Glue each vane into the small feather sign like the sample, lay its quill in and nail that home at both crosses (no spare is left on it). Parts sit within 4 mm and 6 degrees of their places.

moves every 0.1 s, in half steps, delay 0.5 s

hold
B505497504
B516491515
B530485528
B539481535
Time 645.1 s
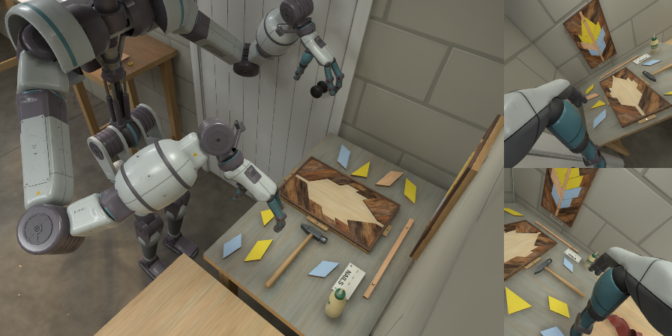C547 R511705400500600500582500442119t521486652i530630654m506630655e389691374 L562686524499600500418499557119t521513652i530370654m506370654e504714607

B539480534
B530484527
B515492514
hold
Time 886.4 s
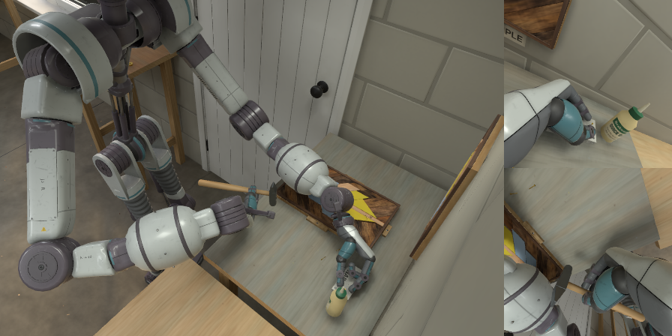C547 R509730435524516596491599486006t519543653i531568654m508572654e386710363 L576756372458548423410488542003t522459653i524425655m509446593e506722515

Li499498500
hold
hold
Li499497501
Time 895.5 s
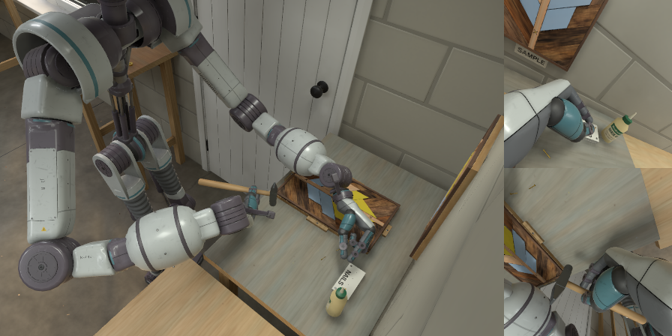C547 R509730435524515596491599486006t521544653i534569655m508571654e386710363 L578743389460542419409495542004t521459655i524424658m509445586e505727534

hold
L500500494504504493500t500496501i500501500
L498498488511508486500t500491501i500505501
L499496484517510480500t500488501i500508501
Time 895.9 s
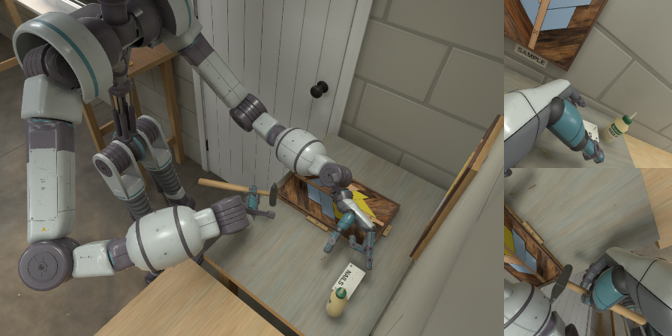C547 R509730435524515596491599486006t521544653i535569654m508572654e386710363 L578743389460542419409495542076t522507654i521376655m509446593e505727534

L498498480520512475500t500489501i500507500
L498500478520514475500t500489500i500506499
L496498478520514475500t500489500
L496498480522514475500t500490499i500505499
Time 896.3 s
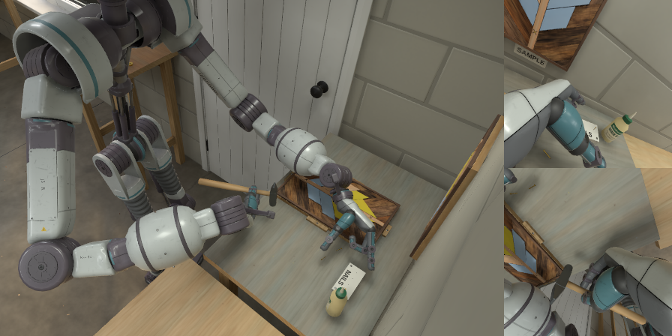C547 R509730435524516596491599486006t521544653i535569654m508572654e386710363 L578743388460545420410497544080t522511653i522375654m509445593e507726533

L496498478521512473500t500491495i499507499
L496498478519512473500t501490487i499509495
Rt506531487 L496500478520514475500t502490483i501510490
L498498478520514475500t502493487i503509486
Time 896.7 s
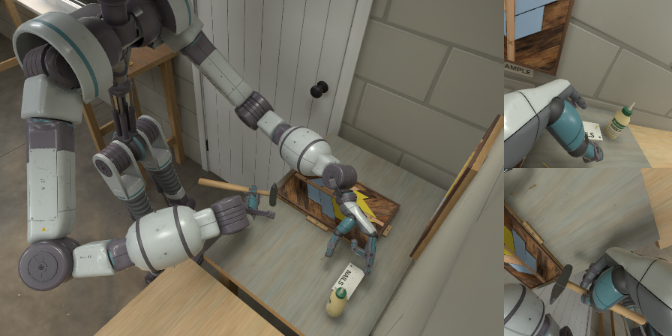C547 R509730435524515596491599486006t521544653i535569654m508572654e386710363 L578744384462562431415505552059t522496653i522387655m509445593e513720529

L495498476521514473500t501494492i503509485
L494500479521514473500t500492497i502509491
L493498477520512475500t500490498i501509496
L493500477520512475500i501510499e517468472
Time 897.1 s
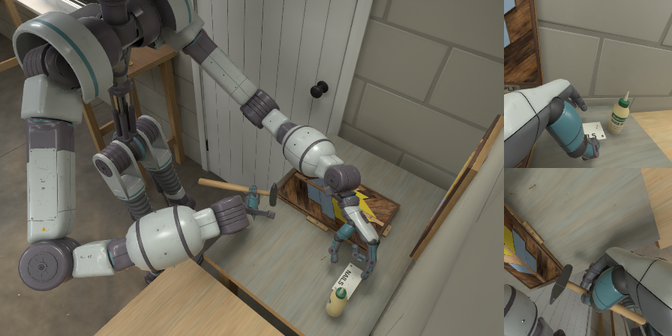C547 R509730435524515596491599486006t521544653i535569654m508572654e386710363 L577745380470578445422512561039t523482644i521398652m509445593e517714524

L493500477520514475500i501510500
L496502480520514475500t500497500
L494504481520512475500t500495500i501505500
L495504483520512475500t500493500i500504500
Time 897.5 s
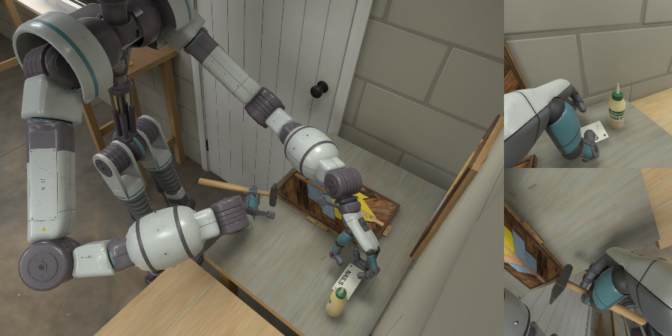C547 R509730435524515596491599486006t521544653i535569654m508571654e386710363 L577745376481590461432516571024t524472634i525410636m509445593e521708518

Rt506531487i495482492 L494504485517510478500t500502499i500503499m500500499
L497510488511508486500t500503500i500501500m500501500
L497518490506504492500t500501500i500501500m500500501
Ri497481491m499487494 L498522494t500497500m500500501
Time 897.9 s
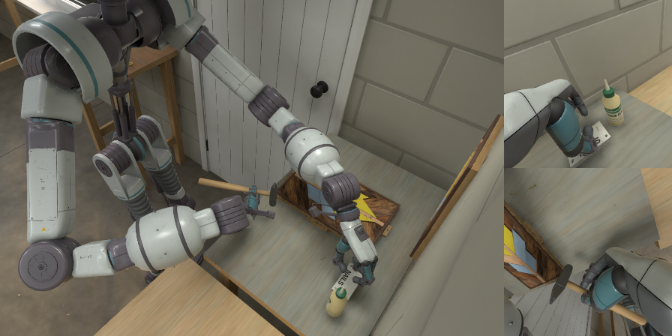C547 R509730435524515596491599486006t521544653i535569654m508571654e386710363 L576746372495597476442517580011t524465633i526421635m509445593e523702512

L499524498500500500500t500496500
L500518500t500499500i500501500m500500499
Ri495483493 Lt500498499i500503499m500500497
Lt500498500i500500501m499500500
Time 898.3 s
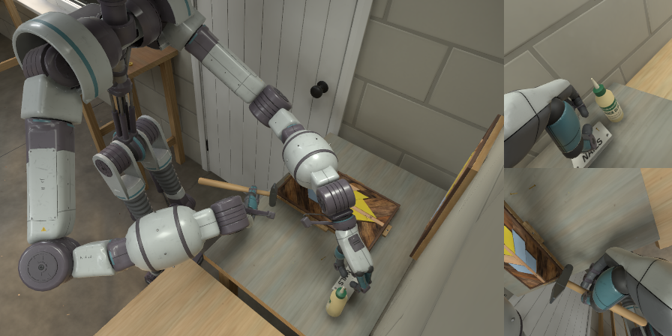C547 R509730435524515596491599486006t521544653i533569654m508571654e386710363 L576748369507599486450515585009t524464633i526424635m509446593e523700507

Lt500499500i500501500m500500501
L500502500t500498500i500499500
Ri495481492 L500514500
L500526500t500499500i500499500
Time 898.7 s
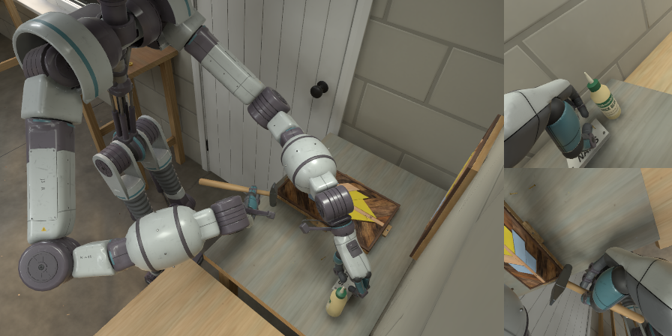C547 R509730435524515596491599486006t521544653i536568654m508572654e386710363 L576752368507599487450515585005t524461633i527425635m509446593e522701506

L498528501
L498518501
Ri496480491 L500508500
L500502500
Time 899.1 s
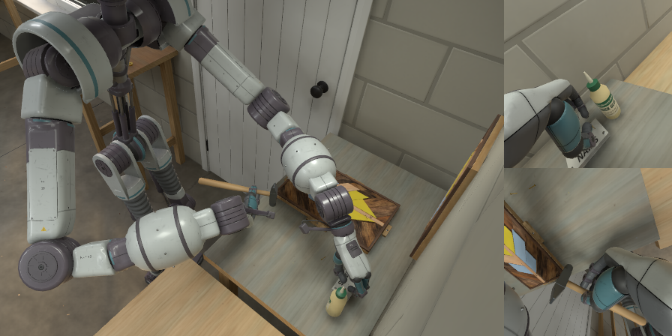C547 R509730435524516596491599486006t521544653i534569654m508571654e386709363 L576752368507599487450515585003t524459633i527426635m509446593e522701506

hold
Lt500499500i500502500
Lt500495500i500505500
hold
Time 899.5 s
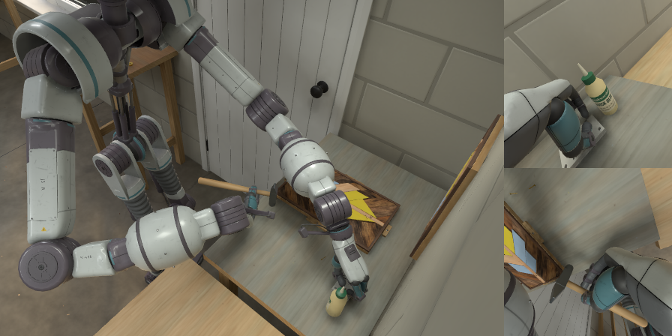C547 R509730435524515596491599486006t521544653i533569655m508571654e386710363 L575757369507599487450515585003t524459633i527425635m509446593e521702506

Li501505500
Lt500497500i501505500
Lt500497500i501505500
Lt500497500i500503500
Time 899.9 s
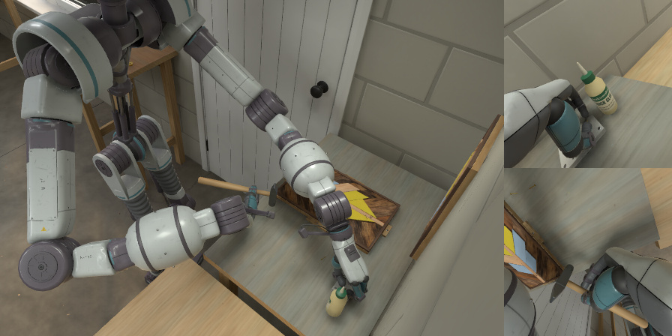C547 R509730435524515596491599486006t521544653i533569654m508571654e386710363 L575757368507599487450515585001t524458633i527426635m509446593e521702506

Lt500496500
Lt500500499i500501499
Lt501499499i501503498m500500497
Lm500501496
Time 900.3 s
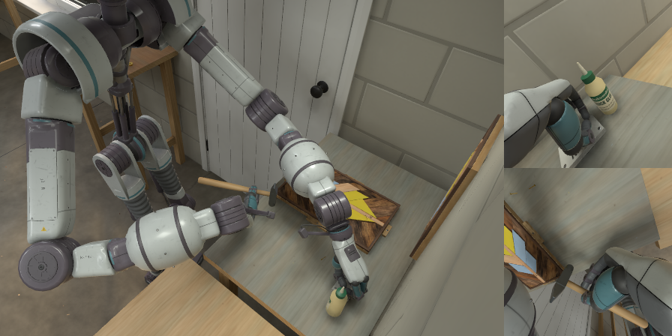C547 R509730435524515596491599486006t521544653i533569654m508571654e386710363 L575757368507599487450515585000t524453633i528433636m509446593e521702506

Lt500498499i500503499m500500496
Lm500500496
Lm500500496
L500504500m500500496
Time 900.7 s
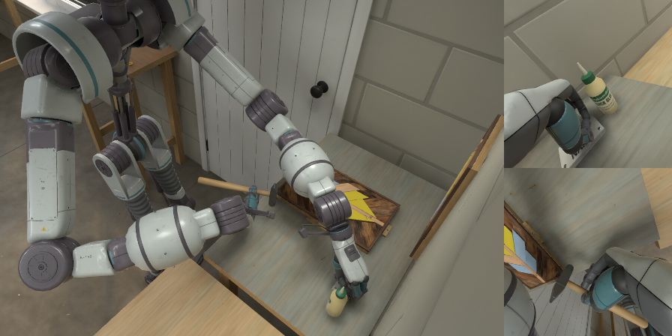C547 R509730435524516596491599486006t521544653i533569654m508571654e386710363 L575757369507599487450515585000t524451633i528434635m509446593e521702506

L500506500t501497499
L500508500m500499498
L500510500
hold
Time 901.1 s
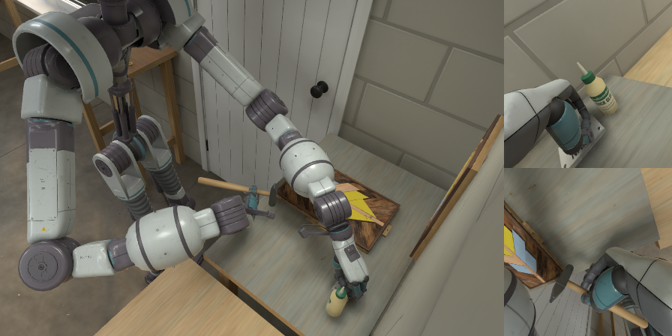C547 R509730435524515596491599486006t521544653i533569654m508571654e386710363 L575757368507599487450515585000t524452633i528435635m509446587e521702506

Ri497479490m500488494
L501506502
L501502502
Ri493485493m498486493 L500498500
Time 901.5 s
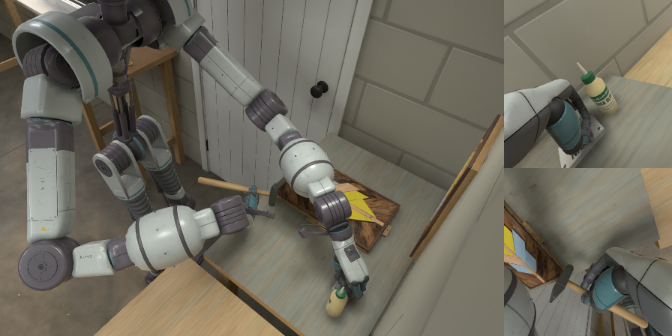C547 R509730435524516596491599486006t521544653i533569654m508571654e386709363 L575757368507599486450515585000t524452633i528435635m509445584e521702506

L502494499
Ri494484492 L502490499
Ri496480490m500488494 L500488500
L498488501
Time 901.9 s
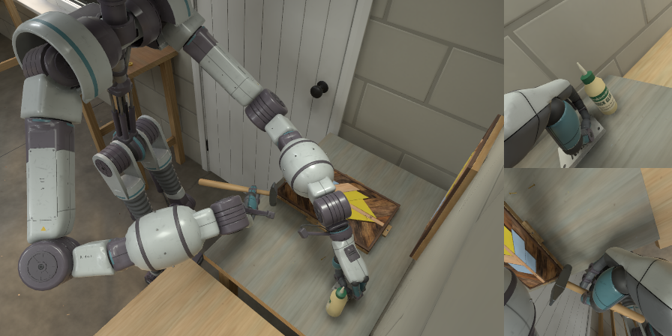C547 R509730435524515596491599486005t521544653i537567654m509572654e386710363 L575757368507599487450515585000t524452633i528435635m509445583e521702506

L500488500
L500488500m500500501
L500486500
L500484500
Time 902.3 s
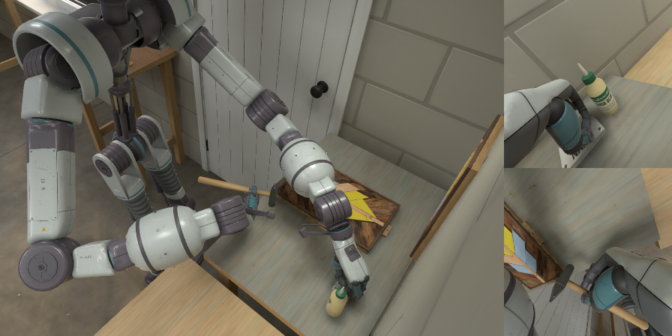C547 R509730435524515596491599486006t521544653i534569654m507571653e386710363 L576756368507599487450515585000t524451633i528435635m509445583e521702506

L500480500
L499486502
hold
L500502500
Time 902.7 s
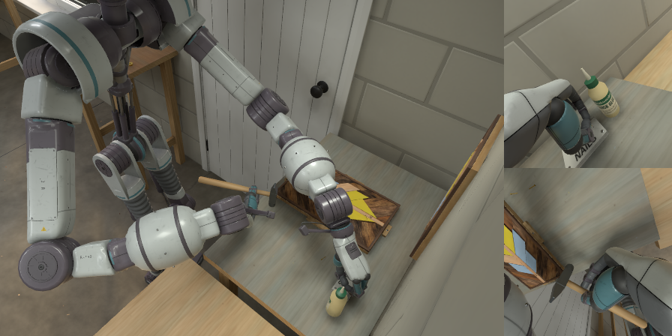C547 R509730435524516596491599486006t521544653i533569654m508571653e386709363 L575754368507599487450515585000t524451633i528435635m509445584e522701506

hold
L501498502
L497484518500496500500
L494470537500492500500e514506542
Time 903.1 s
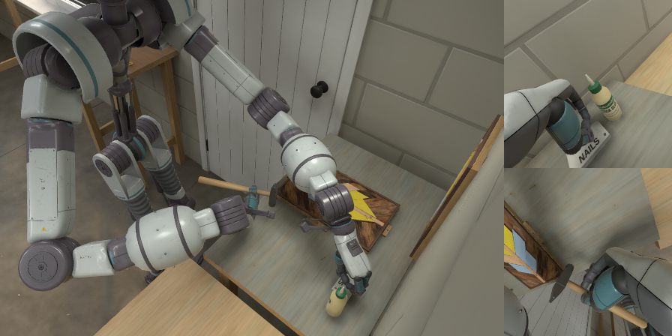C547 R509730435524515596491599486006t521544653i533569654m508571653e386709363 L575750369507599487450515585000t524451633i528435635m509445584e522701507

L490470565500484500500e514518567
L485480590500480500500
L484488601500476500500
L484486601501476502500
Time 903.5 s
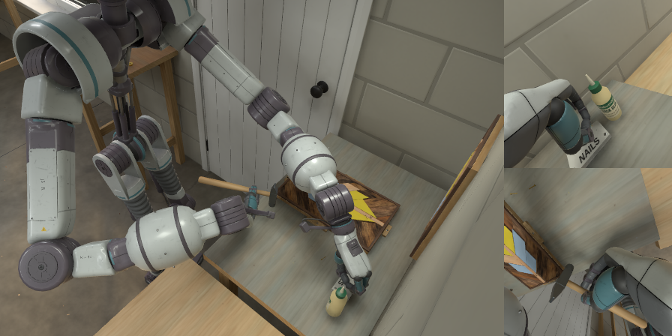C547 R509730435524515596491599486006t521544653i533569654m508571653e386710363 L575750369507599487450515585000t524451633i528435635m509445584e523701508

L484486601501478502500
Rt505531487m500489495 L484490601502478501500
L483498603502478501500e491520582
L483500603502480501500e492516584
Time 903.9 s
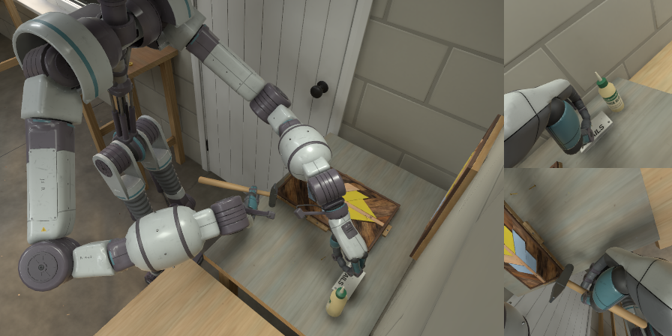C547 R509730435524515596491599486006t521544653i533569654m508571653e386710363 L573744384509599487440516578000t524451633i528435635m509445584e524707525

L485504603502482499500t500496498i501504498m500500499e487514583
L484508601502482501500e483514582
L484510601502478501500t500495498i501505498m500500497e477514578
L485514603502472501500e472516573
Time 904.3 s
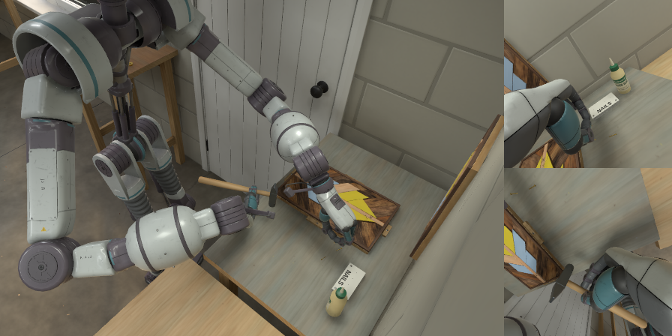C547 R509730435524515596491599486006t521544653i533569654m509571653e386710363 L569741406511599489427516567000t524451633i528435635m509445584e522713543

L485516603502470501500m500499497e469516572
L484516601502472501500t501497499i500501499m500500499e471514569
L482518601502472501500i500502498m500500501e469510570
L484520601502472499500t501496498i501503497e467508570
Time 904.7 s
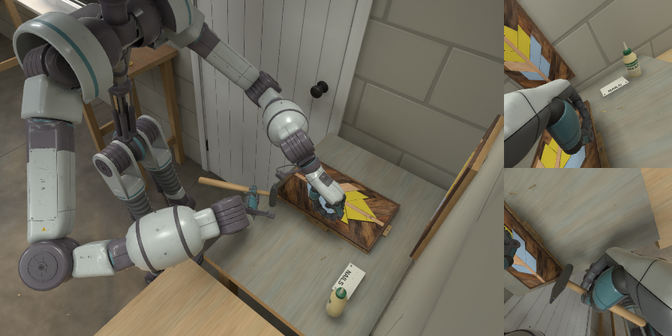C547 R509730435524515596491599486005t521544653i533569654m509571654e386709363 L566742428512599491419516556000t524451633i528436635m509445583e517716561

L485518598502474499500t501495498i501505497m500500499e466502568
L484522594502476501500e467500566
L489516576502480501500
L491516555502486501500t501499500i500502499m500499498
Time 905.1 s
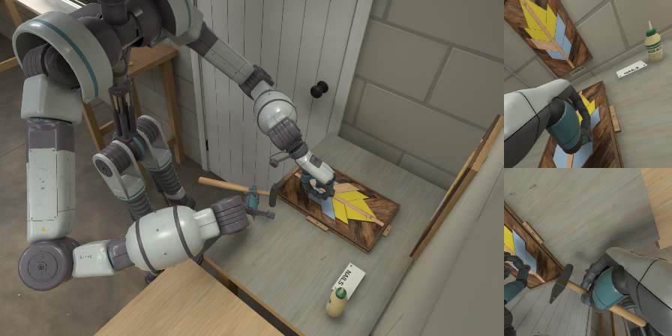C547 R509730435524515596491599486005t521544653i533569654m509571654e386710363 L562745449513599493409515538000t524450633i528436636m509445580e510719577

L496510528i500501499m500500501
L498504509502498499500t501500499m500501503
Li501501499m500501505
Lt501499499
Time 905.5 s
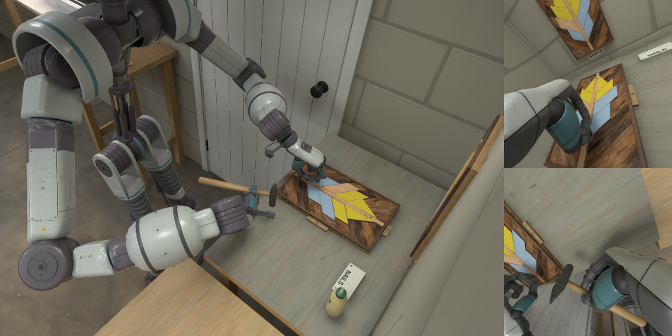C547 R509730435524515596491599486005t521544653i533569654m509571654e386709363 L559748470515599496403515521000t523450632i528435635m509445580e503719591

R494498500 L499498498t501499500m500500502
R470498503 L500490485501500502500t501501500i500498500m500500503
R443500506 L501484468t500505500i499493500m500500506
R436500509 L501488448499500502500t500508500i499490500m500500507
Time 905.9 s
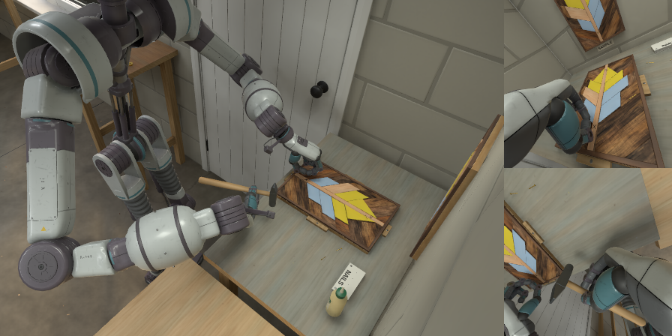C547 R509730435524516596491599486005t521544653i533569654m509571654e386709363 L558750475515599497403515517000t523451633i528435635m509445582e502719594

R443498506 L500500435499500502500t500507501i498492500m500500506
R468498503 L500508431499500504500i499496500e514516429
L502508430e515512431
L505506432499500502500t500499500i500501500
